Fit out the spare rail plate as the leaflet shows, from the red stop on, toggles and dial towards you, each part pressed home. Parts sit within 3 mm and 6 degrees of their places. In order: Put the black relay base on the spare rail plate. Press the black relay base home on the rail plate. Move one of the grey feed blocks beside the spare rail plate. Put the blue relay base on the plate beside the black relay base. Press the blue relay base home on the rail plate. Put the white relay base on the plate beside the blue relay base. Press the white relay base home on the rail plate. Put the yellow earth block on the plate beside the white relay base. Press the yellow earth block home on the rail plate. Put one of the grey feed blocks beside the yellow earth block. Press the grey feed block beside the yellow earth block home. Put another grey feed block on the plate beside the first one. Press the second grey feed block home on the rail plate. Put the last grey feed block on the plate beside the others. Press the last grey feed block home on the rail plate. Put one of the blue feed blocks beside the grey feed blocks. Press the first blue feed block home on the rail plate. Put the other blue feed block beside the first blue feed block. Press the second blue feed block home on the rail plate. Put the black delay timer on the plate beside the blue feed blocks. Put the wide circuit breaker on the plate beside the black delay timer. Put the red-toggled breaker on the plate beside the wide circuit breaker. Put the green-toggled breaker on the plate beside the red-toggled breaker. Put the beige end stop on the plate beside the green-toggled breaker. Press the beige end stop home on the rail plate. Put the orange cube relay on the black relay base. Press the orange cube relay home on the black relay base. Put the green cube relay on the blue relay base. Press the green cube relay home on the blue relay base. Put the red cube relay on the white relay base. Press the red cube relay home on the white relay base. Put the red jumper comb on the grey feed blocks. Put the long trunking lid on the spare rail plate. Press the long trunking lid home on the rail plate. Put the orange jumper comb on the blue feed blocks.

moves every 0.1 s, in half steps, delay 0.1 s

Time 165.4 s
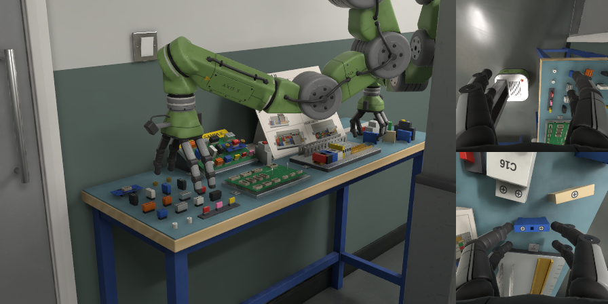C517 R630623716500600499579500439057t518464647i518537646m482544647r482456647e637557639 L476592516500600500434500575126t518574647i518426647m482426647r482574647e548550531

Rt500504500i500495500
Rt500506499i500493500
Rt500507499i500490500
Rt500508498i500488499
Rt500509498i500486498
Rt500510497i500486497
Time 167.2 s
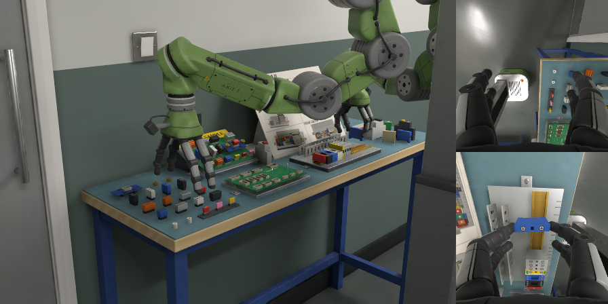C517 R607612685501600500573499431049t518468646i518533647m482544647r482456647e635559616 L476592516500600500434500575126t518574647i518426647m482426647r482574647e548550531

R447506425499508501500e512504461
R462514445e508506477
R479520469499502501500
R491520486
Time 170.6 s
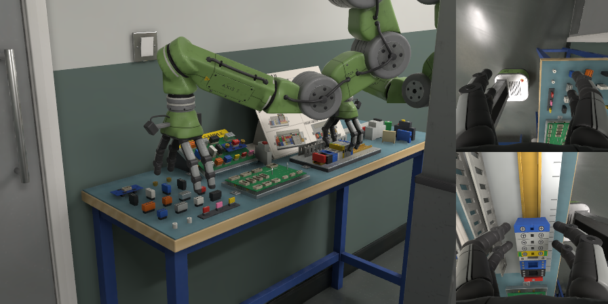C517 R596619670502600499568498427070t518457647i518543647m482544647r482456647e637561607 L476592516500600500434500575126t518574647i518426647m482426647r482574647e548550531

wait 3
R503472500t500505500i500494500m500495500r500506500
R503448500t500511500i500489500m500489500r500511500
R504456501t500512500i500488500m500488500r500512500
R507484501t500512500i500488500m500488500r500512500
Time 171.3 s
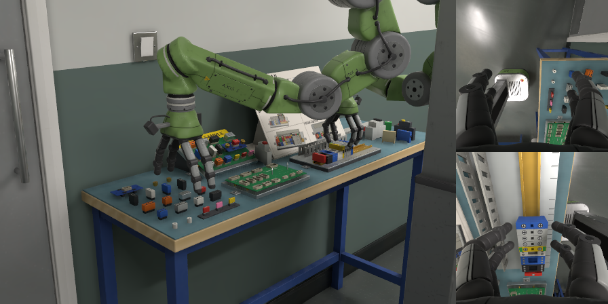C517 R596614670502600499568498427060t518462647i518538647m482539647r482461647e637560607 L476592516500600500434500575126t518574647i518426647m482426647r482574647e548550531

R511498505t500512500i500488500m500488500r500512500
R512500511t500503499i500496499m500495499r500504499
R515500514501500501500t500512496i500483495m500483495r500517495
R517502514t500502500i500496500m500496500r500504500
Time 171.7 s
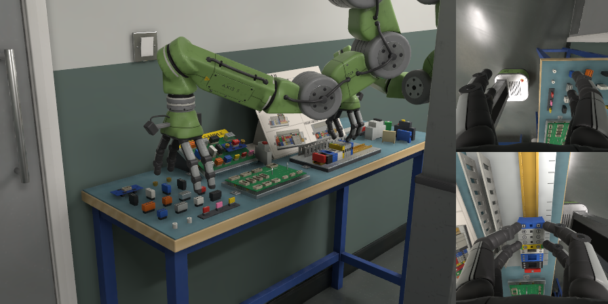C517 R597612671502600499568498427033t518476647i518525647m482526647r482474646e637559607 L476592516500600500434500575126t518574647i518426647m482426647r482574647e548550531

R519502512t500506499i500491498m500491498r500509498
R517500511501500501500t500514496i500481493m500480493r500519493
R516500512t500498501i500504501m500503501r500497501
R514500511r500491504
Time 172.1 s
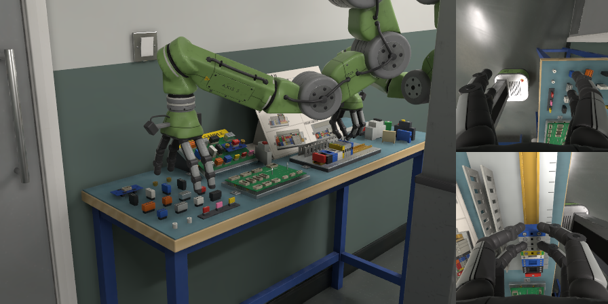C517 R601612674501600499568499427011t518485644i518512643m482513643r482487643e637559608 L476592516500600500434500575126t518574647i518426647m482426647r482574647e548550531

R512500508i500513505m500513505
R509500505
R504504501
R503508500
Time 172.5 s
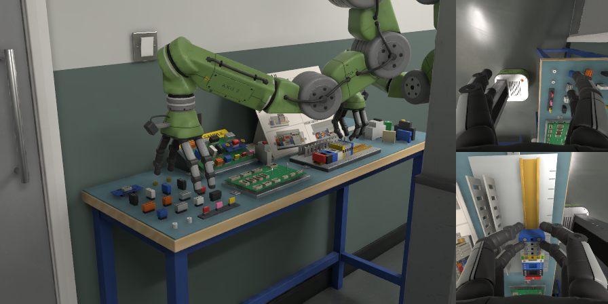C517 R603612676501600500568499427026t518479646i518521646m482521647r482479647e637559608 L476592516500600500434500575126t518574647i518426647m482426647r482574647e548550531

R501512499
R501516499
R503518497
R504524498
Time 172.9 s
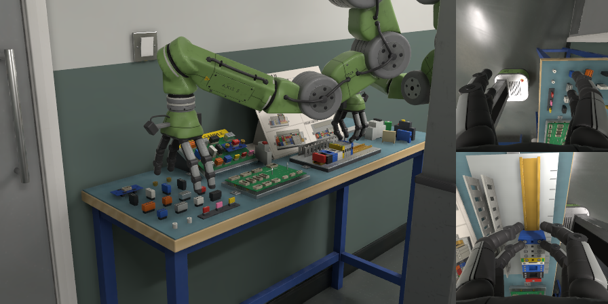C517 R602614676501600500568499427026t518479646i518521647m482522647r482479646e637560608 L476592516500600500434500575126t518574647i518426647m482426647r482574647e548550531

R504530498500500500500
R504534496
R504534496m500498501
Rm500498502
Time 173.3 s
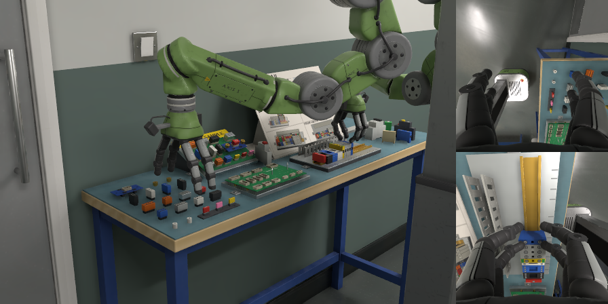C517 R603614676499600501569501427027t518479646i518521647m482523645r482479645e637560608 L476592515500600500434500575126t518574647i518426647m482426647r482574647e548550531

Rr500499502
Rm500498503
R504528496t500496500i500504500m500502503r500494503
R503514497t500490500i500510500m500509503r500487502
R503498500t500486500i500515500m500517503r500479502
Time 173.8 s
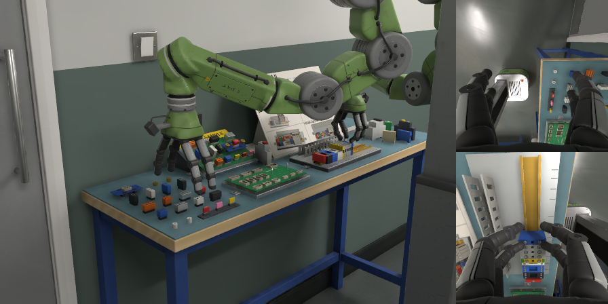C517 R603614676499600500569501427028t518478646i518522647m482522645r482479645e637560608 L476592515500600500434500575126t518574647i518426647m482426647r482574647e548550531

R510488507t500483500i500517500m500527502r500470501
R523482516t500487500i500514499m500529500r500470499
R545484531i500509500m500511499r500492499
R566494543i500504500m500499499r500504500
